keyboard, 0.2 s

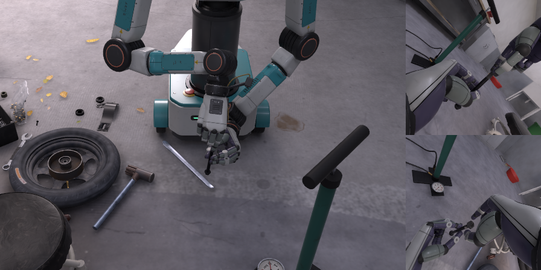R 65 879 996, -10 99 10, -3 9 -99, 14, tips 15 24 122, 15 71 123, 7 36 87, -9 31 78, -18 32 70. L 62 949 1007, -73 2 -68, -68 1 73, 6, tips 15 -37 122, 23 -59 122, 6 -56 123, -8 -29 64, -17 -31 56. Camera 1216, 3 65 76, 100 -4 0

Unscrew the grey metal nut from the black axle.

R> f1 L> x6 thumb 1 1 1
